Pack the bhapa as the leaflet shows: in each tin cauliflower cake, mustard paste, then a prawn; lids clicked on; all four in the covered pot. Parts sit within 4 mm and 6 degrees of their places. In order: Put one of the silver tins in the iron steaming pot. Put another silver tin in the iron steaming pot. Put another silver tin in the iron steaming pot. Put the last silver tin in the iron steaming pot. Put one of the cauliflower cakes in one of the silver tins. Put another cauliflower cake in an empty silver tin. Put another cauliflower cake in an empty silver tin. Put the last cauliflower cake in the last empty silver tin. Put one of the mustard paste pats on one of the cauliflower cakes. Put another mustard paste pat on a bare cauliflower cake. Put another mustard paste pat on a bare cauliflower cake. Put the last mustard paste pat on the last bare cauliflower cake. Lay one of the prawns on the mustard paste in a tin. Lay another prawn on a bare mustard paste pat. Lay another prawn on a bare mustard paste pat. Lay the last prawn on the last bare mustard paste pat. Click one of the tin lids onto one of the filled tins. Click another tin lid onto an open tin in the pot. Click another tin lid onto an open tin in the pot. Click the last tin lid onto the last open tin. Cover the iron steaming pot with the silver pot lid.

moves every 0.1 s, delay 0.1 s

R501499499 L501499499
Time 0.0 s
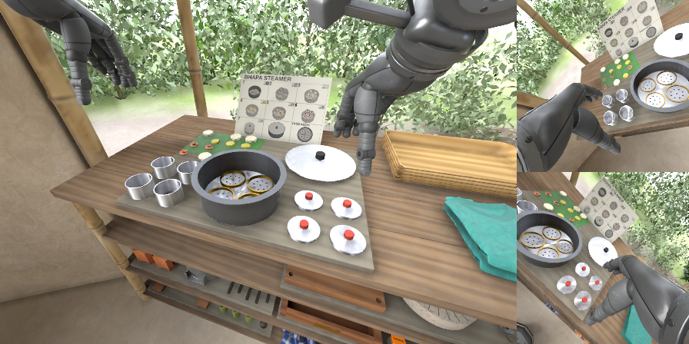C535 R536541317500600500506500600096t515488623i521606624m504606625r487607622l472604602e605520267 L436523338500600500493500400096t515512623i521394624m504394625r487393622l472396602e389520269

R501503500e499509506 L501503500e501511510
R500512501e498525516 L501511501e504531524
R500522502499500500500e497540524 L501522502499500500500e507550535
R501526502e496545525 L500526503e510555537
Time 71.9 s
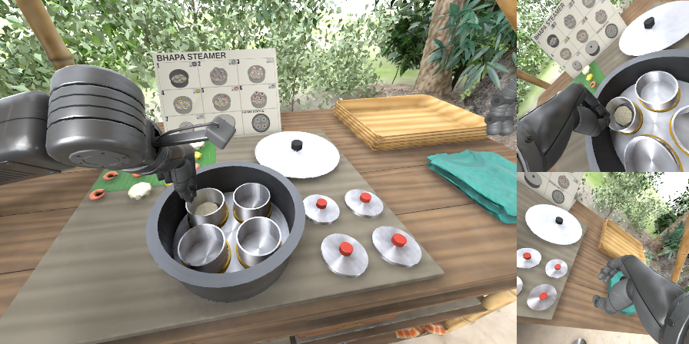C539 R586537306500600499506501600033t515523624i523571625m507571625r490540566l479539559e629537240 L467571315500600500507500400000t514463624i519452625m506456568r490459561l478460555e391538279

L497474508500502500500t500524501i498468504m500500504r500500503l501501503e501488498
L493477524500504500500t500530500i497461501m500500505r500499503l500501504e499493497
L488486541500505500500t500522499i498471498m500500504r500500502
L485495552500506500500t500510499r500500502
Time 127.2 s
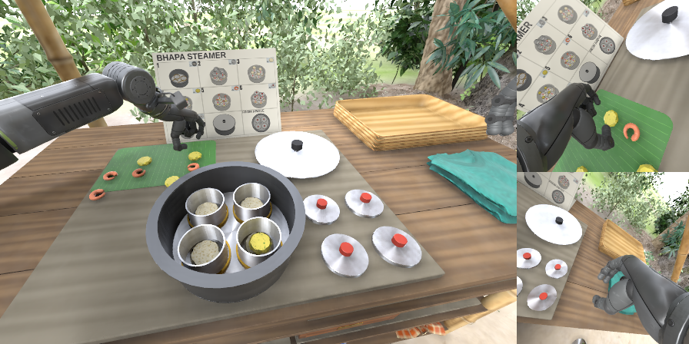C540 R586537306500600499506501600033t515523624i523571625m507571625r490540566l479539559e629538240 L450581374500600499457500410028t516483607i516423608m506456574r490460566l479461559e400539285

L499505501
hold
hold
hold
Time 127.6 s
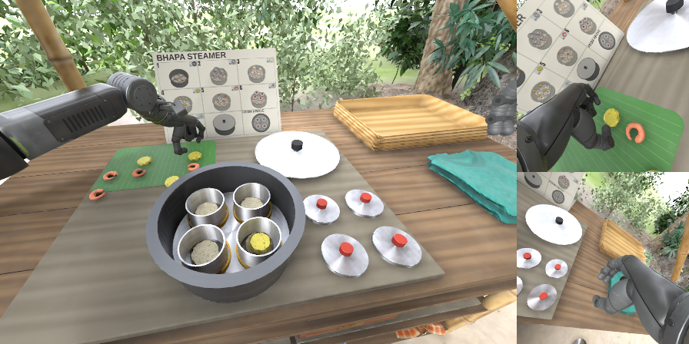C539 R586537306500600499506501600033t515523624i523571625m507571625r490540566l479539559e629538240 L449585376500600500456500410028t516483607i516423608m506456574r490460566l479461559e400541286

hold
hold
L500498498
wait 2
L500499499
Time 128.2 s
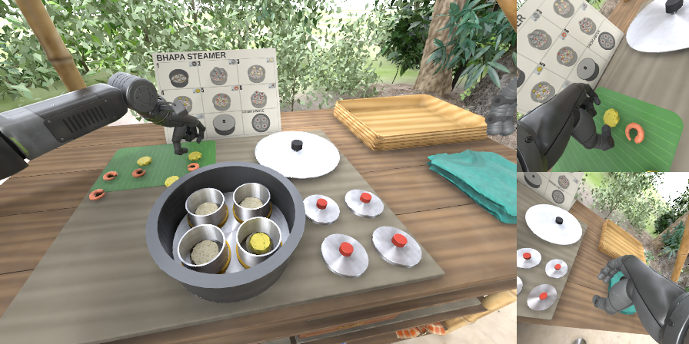C539 R586537306500600499506501600033t515523624i523571625m507571625r490540566l479539559e629538240 L450585376500600500456500410028t516483607i516423608m506456574r490460566l479461559e400541286

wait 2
L500510499t500501501i500499500
L500521499
L500525499t500501500e500509502
L500518500e500505500
L500508499
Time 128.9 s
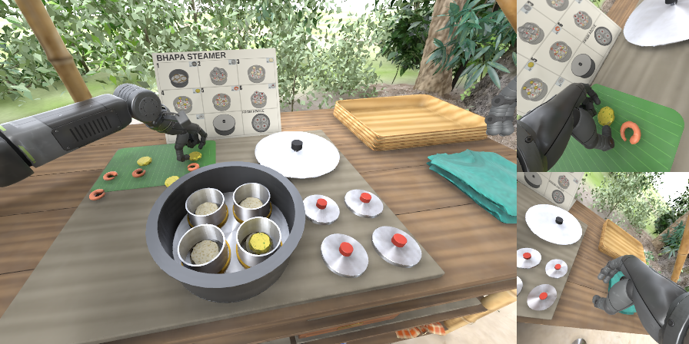C539 R586537306500600499506501600033t515523624i523571625m507571625r490540566l479539559e629538240 L450593376500600500456500410029t516484607i516422608m506456574r490460566l479461559e399544286

hold
hold
hold
Lt501495500i501505500
hold
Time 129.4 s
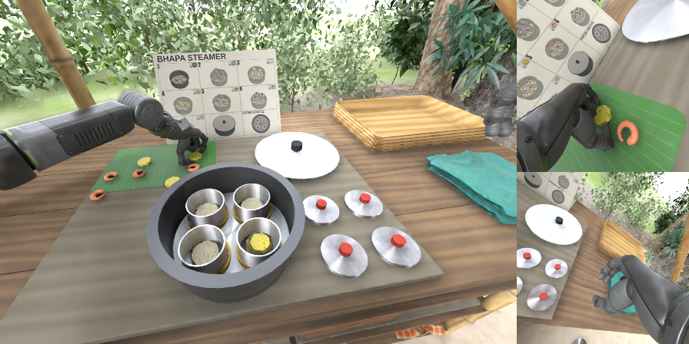C539 R586537306500600499506501600033t515523624i523571625m507571625r490540566l479539559e629538240 L450594376500600500456500410029t516484607i516422608m506456574r490460566l479461559e399544287

Li501505500
Lt500497500i500505500
Li500505500
Lt500501500i500501500
Lt500500499i500501499m500500498r500500498l500500498
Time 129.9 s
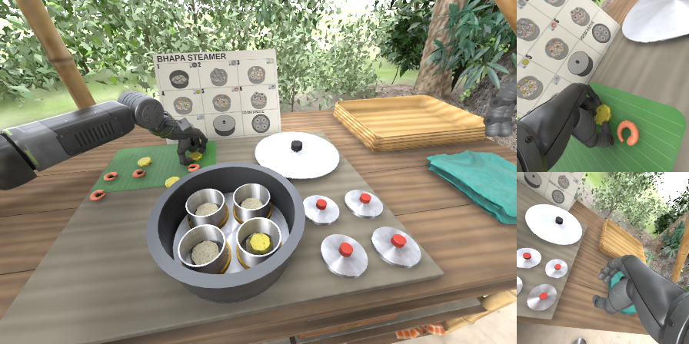C539 R586537306500600499506501600033t515523624i523571625m507571625r490540566l479539559e629538240 L450594376500600501456500410022t516479607i517428608m506456574r490460566l479461559e399544287

Lt500499499i500502499m500500497r500500497
Lt500497499i500503500m500500497l501500497
Lm500500497r500500497
Ll500499498
L499500499m500500498r500499498
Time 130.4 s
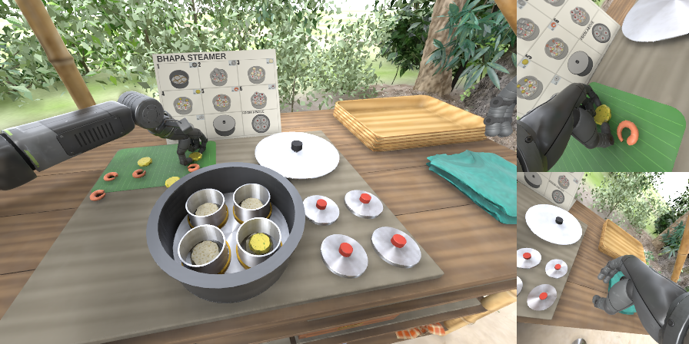C539 R586537306500600499506501600033t515523624i523571625m507571625r490540566l479539559e629538240 L450594376500600500456500410021t516479606i517428607m506456570r490460562l479461556e399544286

hold
L499499499
L499495499
L500488498
L501478496500502499500
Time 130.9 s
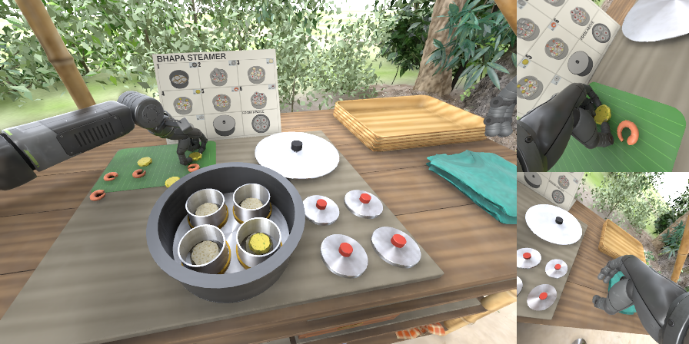C539 R586537306500600499506501600033t515523624i523571625m507571625r490540566l479539559e629538240 L450594376500600500456500410020t516478606i517428608m507456568r490459561l478460555e399544286

L503471491500504499500
L507468478500507500500
L513468466500510500500i501503499
L514468458500512500500e484485484
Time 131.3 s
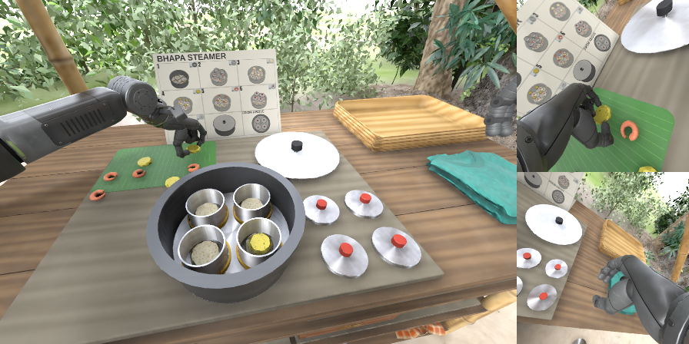C539 R586537306500600499506501600033t515523624i523571625m507571625r490540566l479539559e629538240 L451584372500600500452500412020t516478606i517429608m507456568r490459561l478460555e398541284

L515469456500512500500
L516471454499512500500
L517475453499512500500
L518482451499512500500
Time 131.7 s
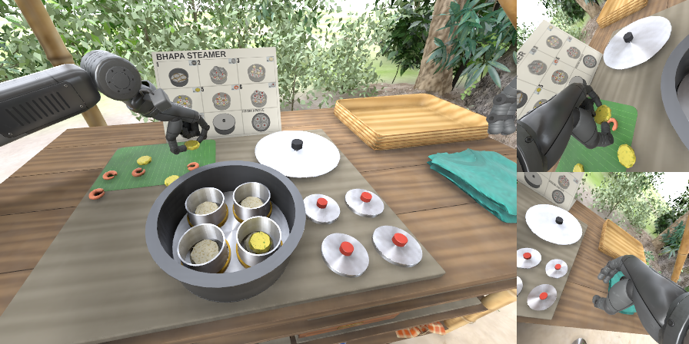C540 R586536306500600499506501600033t515523624i523571625m507571625r490540566l479539559e629537240 L458571353500600501437500423020t516478606i517429607m507456568r490459561l478460555e390534276

L519489449499512499500e487495485
L519495448499511499500
L518497448500511500500
L518500450499510500500
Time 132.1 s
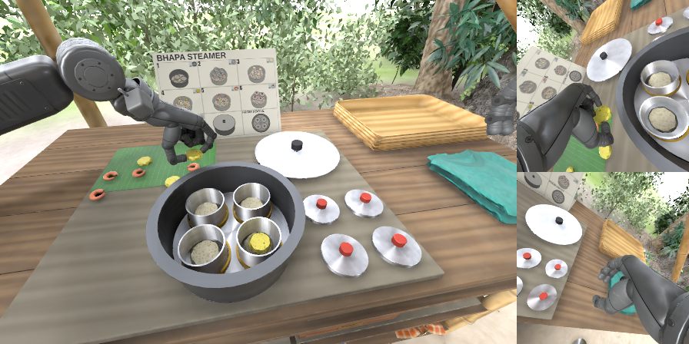C539 R586537306500600499506501600033t515523624i523571625m507571625r490540566l479539559e629538240 L465567336500600501427501432019t516478606i517430607m507456568r490459561l478460555e386534272

L517499455499510500500t501498500
L513499465499507500500
L508499475500505500500e497497495
L504499487
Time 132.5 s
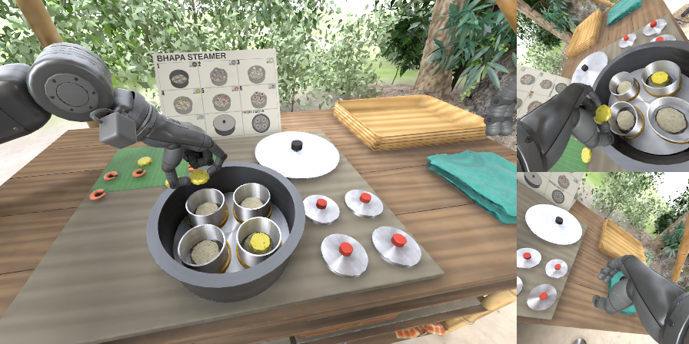C539 R586537306500600499506501600033t515523624i523571625m507571625r490540566l479539559e629538240 L472567317500600501418500443019t517477606i517430607m507456568r490459561l478460555e383534269

hold
L500499499499501499500
hold
hold
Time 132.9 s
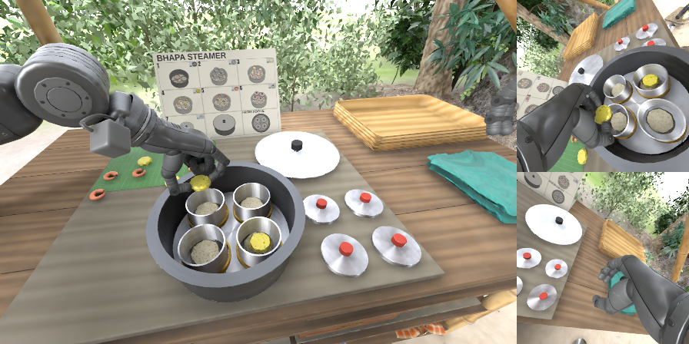C539 R586537306500600499506501600033t515523624i523571625m507571625r490540566l479539559e629538240 L472567315500600500417500444019t517477606i517430607m507456568r490459561l478460555e383533268

hold
L499512499
L499524499
L499528498
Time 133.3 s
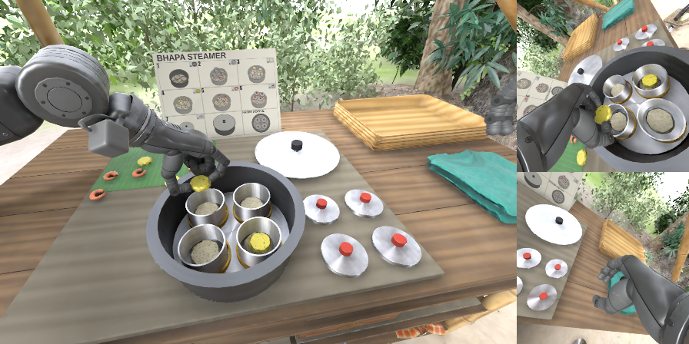C539 R586537306500600499506501600033t515523624i523571625m507571625r490540566l479539559e629538240 L472569315501600500417500444019t517477606i517430607m507456568r490459561l478460555e382534268

L500521499
L500512499
L500504499501500500500
hold
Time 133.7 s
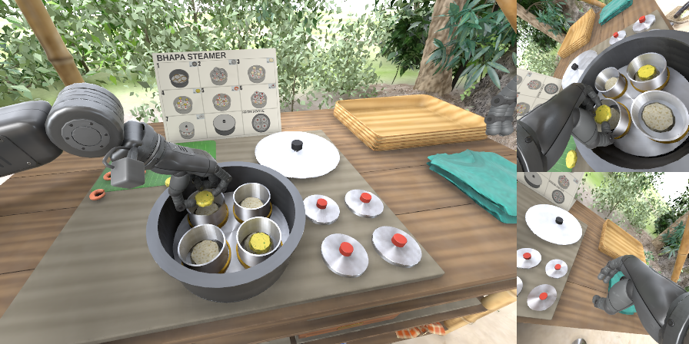C539 R586537306500600499506501600033t515523624i523571625m507571625r490540566l479539559e629538240 L472578315501600500417500444019t517477606i517430607m507456568r490459561l478460555e381538268

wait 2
Lt500499500i500501500
Lt500501500i500499500
Lt500502500i500498500
Lt500503500i500498500
Lt500503500i500498500
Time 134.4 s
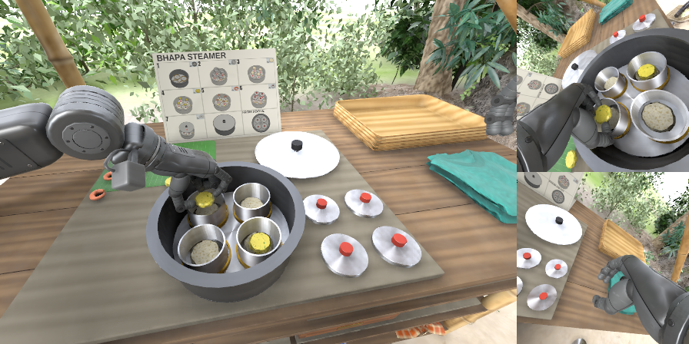C539 R586537306500600499506501600033t515523624i523571625m507571625r490540566l479539559e629538240 L472578315500600500417501444021t517479606i517428608m507456568r490459561l478460555e381538268

Lt499504500i499495500m500500502r500500501l500500501
Lm500500504r500501503l500500502
Lm500500504
Lm500500503r500501503l500500502
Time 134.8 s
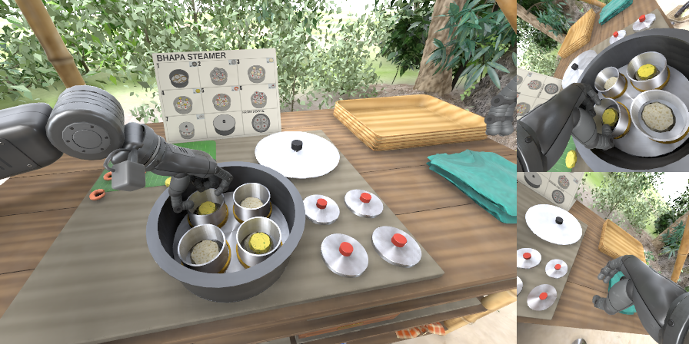C539 R586537306500600499506501600033t515523624i523571625m507571625r490540566l479539559e629538240 L472578315500600500417501444028t516483607i516423608m506457571r491459563l478460557e381538268

hold
Lm500500501r500500502
Ll501501502
Lm500500501
Ll500501501
hold
L499491499500499500500
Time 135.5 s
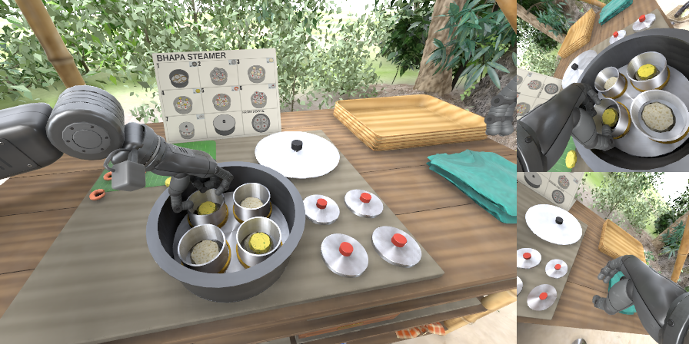C539 R586537306500600499506501600033t515523624i523571625m507571625r490540566l479539559e629538240 L472578315500600500417501444028t516483607i516423608m506457574r491460566l478461560e381538268

L498478500500498500500e503488498
L491470507500495500500
L479472518500493500500
L467481529500491500500
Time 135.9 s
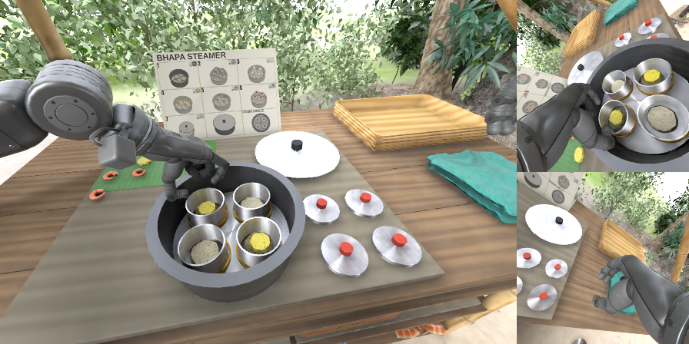C539 R586537306500600499506501600033t515523624i523571625m507571625r490540566l479539559e629538240 L470570317500600500420500440028t516483607i516423608m506457574r491460566l478461560e382534267

L460490536500490500500
L457498539500490500500
L456502540500490500500e496505497
L456505539500490501500
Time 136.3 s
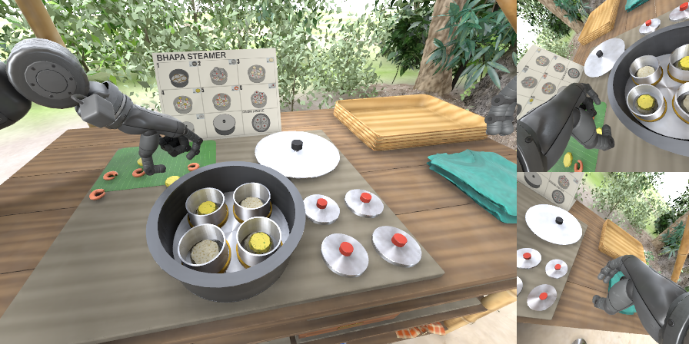C539 R586537306500600499506501600033t515523624i523571625m507571625r490540566l479539559e629538240 L455567332501600500428500430028t516483607i516423608m506457574r491460566l478461560e380536266

L457508538501490501500
L457513538501490501500
L458515539501490500500
L458516538501490500500
